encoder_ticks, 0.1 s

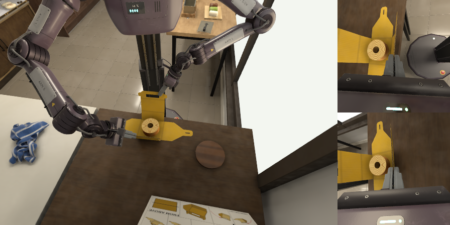R joints 46 43 -67 81 -68 6 46, 435 -118 166, -17 56 -81, 91 -23 -35, 1. L joints 20 60 -91 129 -7 -34 -8, 203 30 167, 17 -56 -81, -91 23 -35, 1. Torso joints 935. Base. Camera 803 -3 833, -57 7 -82, 13 99 -1
2572,2533,1281,2969,1274,2121,2575,1,2278,2734,1010,3519,1971,1657,1958,1,935,0,0,2048

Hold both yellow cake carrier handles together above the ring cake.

2572,2534,1282,2970,1274,2122,2575,0,2278,2733,1010,3518,1972,1657,1957,0,935,0,0,2048
